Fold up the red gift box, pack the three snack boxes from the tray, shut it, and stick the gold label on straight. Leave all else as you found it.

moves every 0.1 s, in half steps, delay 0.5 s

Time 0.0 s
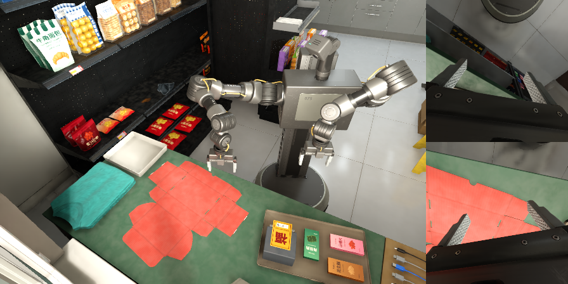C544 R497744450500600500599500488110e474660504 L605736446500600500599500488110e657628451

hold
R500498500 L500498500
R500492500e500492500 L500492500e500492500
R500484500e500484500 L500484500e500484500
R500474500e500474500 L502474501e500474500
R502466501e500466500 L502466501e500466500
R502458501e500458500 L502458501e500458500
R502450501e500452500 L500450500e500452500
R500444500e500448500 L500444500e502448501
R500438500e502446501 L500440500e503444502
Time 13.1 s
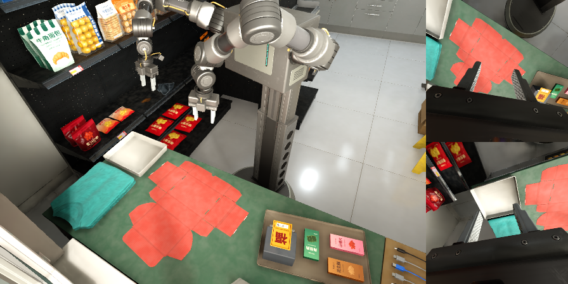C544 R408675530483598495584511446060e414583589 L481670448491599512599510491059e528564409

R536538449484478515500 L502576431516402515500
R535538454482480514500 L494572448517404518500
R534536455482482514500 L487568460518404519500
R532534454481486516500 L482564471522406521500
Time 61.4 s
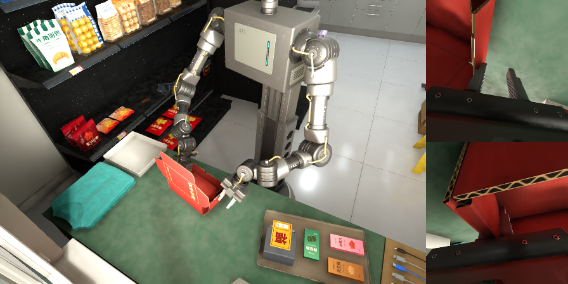C544 R437768455470590468573500432009e450682540 L497743402454588491570530436054e591692424

L457494538485502484500
L437496548485502484500
L430504547491502488500
L434522545
L443542542498500499500
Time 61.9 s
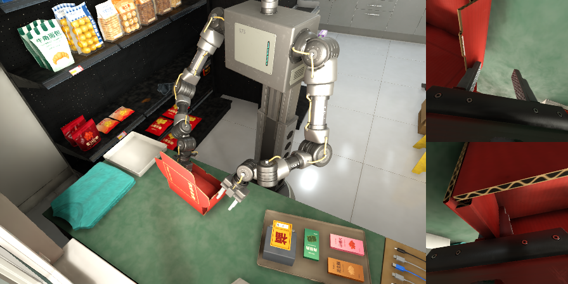C544 R437768455470590468573500432009e450682540 L496742403456589490571528435060e589692425

L453558540
L462566534496500502500
L485572514493500500500
L509574492485500496500
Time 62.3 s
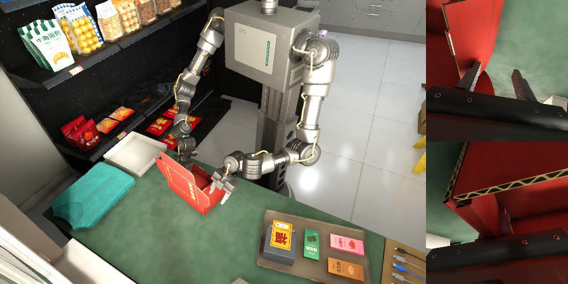C544 R437768455470590468573500431009e450682540 L486742411463591484572518433059e576692428

L518572479476500492500
L514564478471500488500
L506544485478500489500
hold
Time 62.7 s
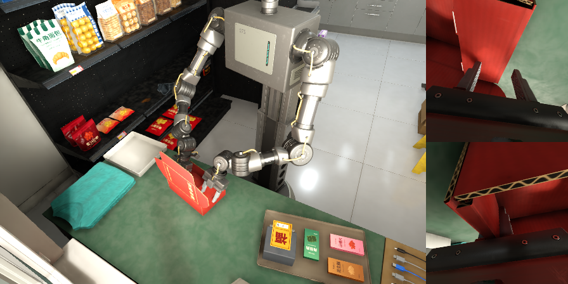C544 R437768455469590468573500431009e450682540 L478753418463591482572516433060e572691427

hold
hold
L500502497500500500460
L500502497500500500460
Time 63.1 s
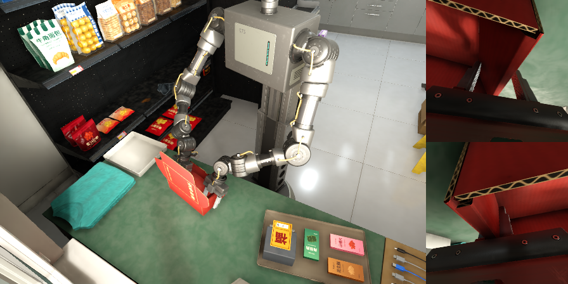C544 R437768455470590468573500431009e450682540 L480766415468589468573501431060e569690425

L500500497500500500460
L500500497500500500460
L500500497500498500460
L502502494498498499500
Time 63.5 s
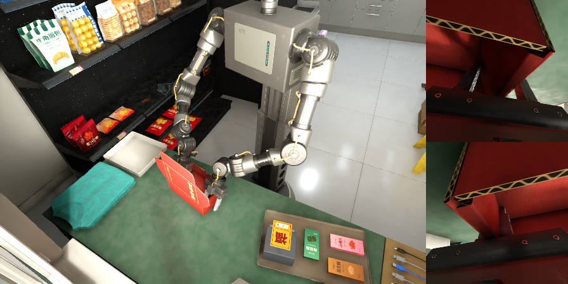C544 R437768455470590468573500432009e450682540 L480766414469589467573500431060e569689425

hold
R496506502
R496504502
hold
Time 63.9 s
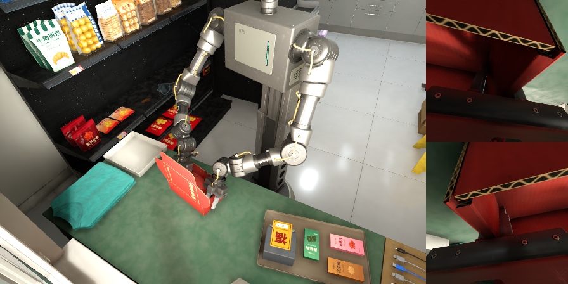C544 R438768455470590467573499432009e450682540 L480766415468589468573501431027e569690425

hold
hold
L498508503500500500497
L498514503
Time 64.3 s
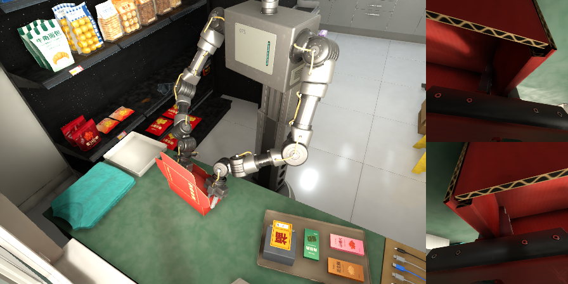C544 R437768455470590468573500432009e450682540 L480766414468589467573501432014e570690425

L496522502
L496530502500500500509
L494538501e482498504
L493534500
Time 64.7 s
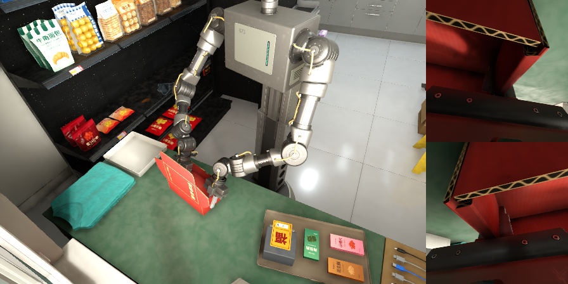C544 R437768455469590468573500431009e450682540 L480766414469589466573500432009e569689425

L494536498
L494532498499500502500
L496518499
L496504499
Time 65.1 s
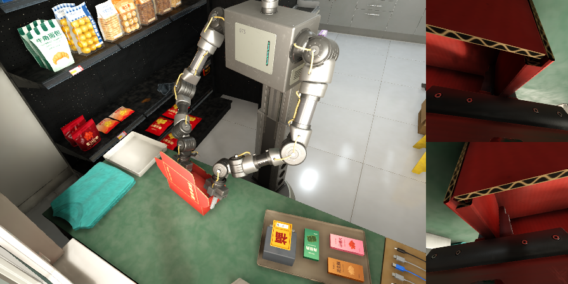C544 R437768456469590468573500431009e450682540 L480768414470589467573500432010e568689425

L497502500
hold
hold
hold
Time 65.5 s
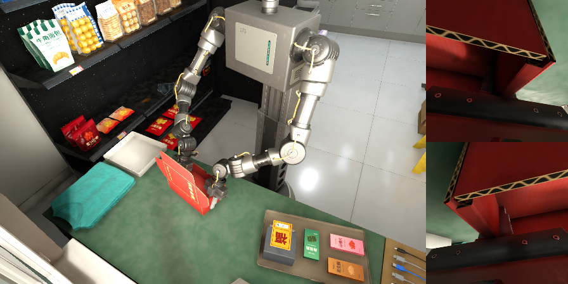C544 R437768456469590468572500431009e450682540 L480768414470590468573500432010e567689425

R527502488e506500492 L523502492
R550500480 L545500484
R551500478 L546500482
hold
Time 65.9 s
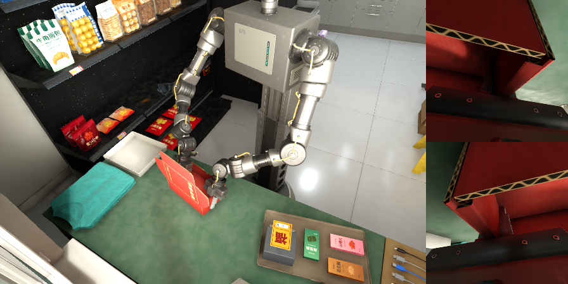C544 R437768455469590468573500431009e450682541 L480768414470590467573500432010e568689425

hold
hold
R500500500
hold
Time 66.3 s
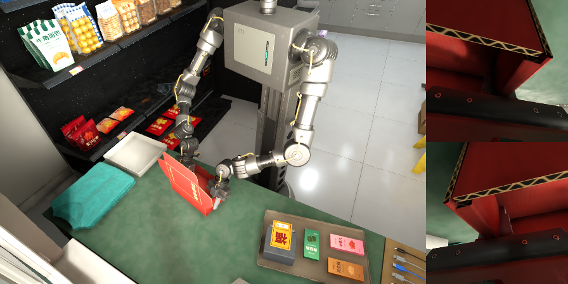C544 R443768453469589468573501431009e452683538 L486767412470589467573500432010e575689422

hold
R502500497499498502531 L499502502499500502530
hold
hold
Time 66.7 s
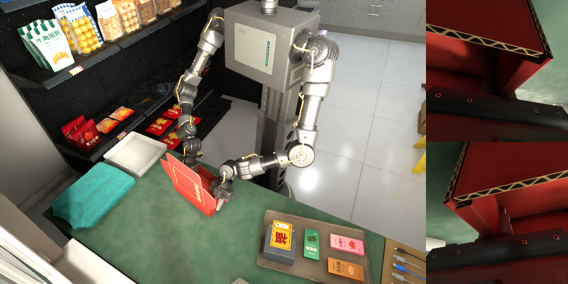C544 R444768453469589468573500431009e452683538 L487767411470589467573499432010e576689422

hold
hold
hold
hold
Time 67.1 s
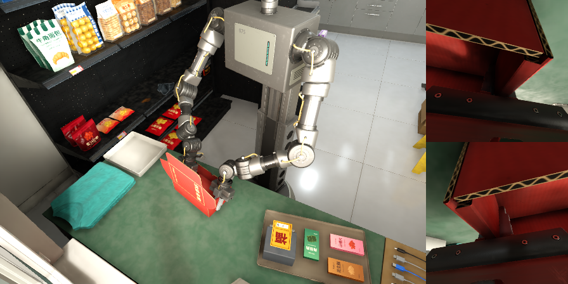C544 R444767452469589467573500432030e452683538 L487767411469589467573500432025e575689422

hold
R507458508 L504468508500500500536
R512414517 L510434513
R512388521497498500500e473496552 L515406516
R508396523493494502500 L520406513
R498418519485484504500 L534422501503496500500
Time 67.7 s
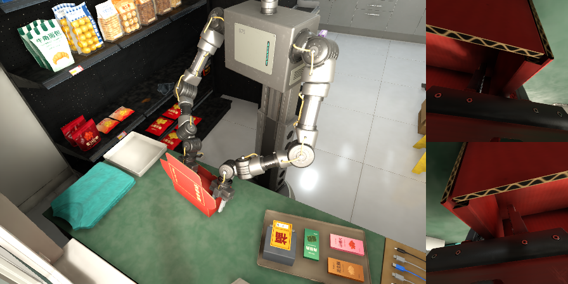C544 R444767452469589467573500432040e452683538 L487767411469589467573500432040e576689422

R492444517479476504500 L550444483504492498500
R486460515475470504500 L568468469505490496500
R488464516472468504500 L580480460505488496500
R487464518471466506500 L589488454505486496500e557518548
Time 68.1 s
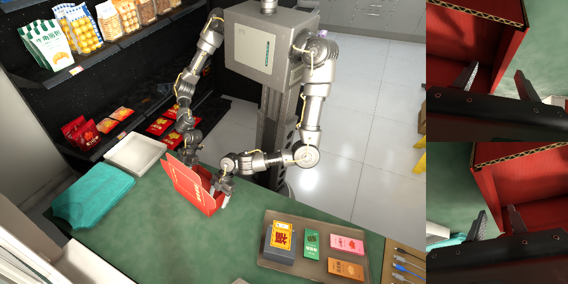C544 R447748456469588464575499434040e448683547 L491751414469589467573500432076e582690422

R490466517472466507500 L590490453505484496500
R486464515475466506500 L590490453506484495500
R483462510478466506500 L588492453506484495500
R477460508485464506500 L588494453506486495500
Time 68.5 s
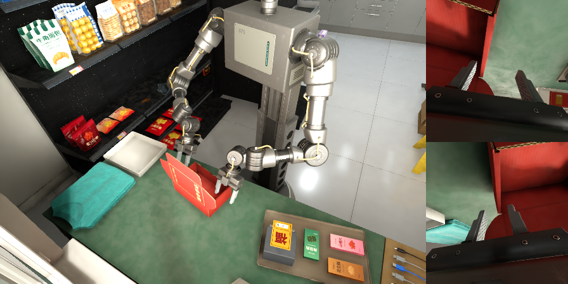C544 R445741459475581447585492448040e439677559 L501745409472591468577501436076e592694430

R473458502492462507500e458450516 L589494452504486495500
R468456496500460507500e454442498 L590496453505486496500e469514564
R466456492506460509500e454438485 L589498452504488495500e460508550
R463454490507458510500e455438476 L589500452505488496500
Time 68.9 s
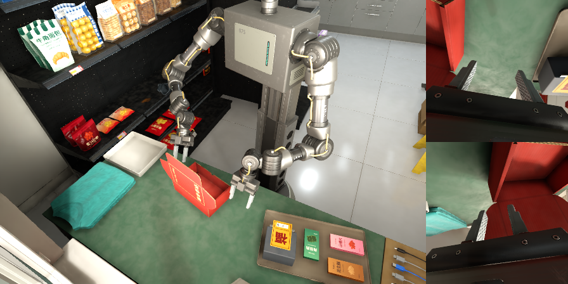C544 R442735461485570431594489469040e434671571 L518743401477593470582502443076e598698443

R462454491509458512500e459438472 L587502450502488497500
R462456494510460510500e462440467 L586500452502488497500e454500518
R463458492510460510500 L586498449502488497500e454498508
R468464489508458509500 L588502453504488498500e446496502
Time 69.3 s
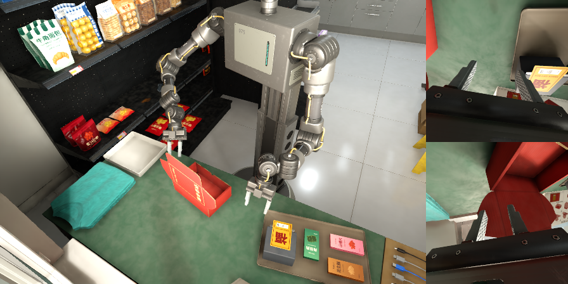C544 R437726461500568427600494494040e426661572 L535742392482594471587502451076e594701456

R470472487507458508500 L586502452504488498500e464494481
R475484486506458505500 L587500450504490498500e474496465
R482494484506458502500 L587500450502490497500e485492456
R485504484507456500500 L587500450502488497500e500494450
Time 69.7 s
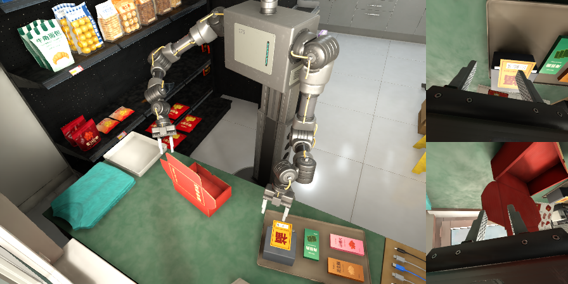C544 R429717460515573434597501523040e419650567 L554743382486595472591501458076e584702461

R486506482506456499500 L586502452502488497500e517494448
R487508480506456499500 L578510456504490498500e544498455
R488508483504460501500 L566522465504492498500
R491504488502472501500 L541520478
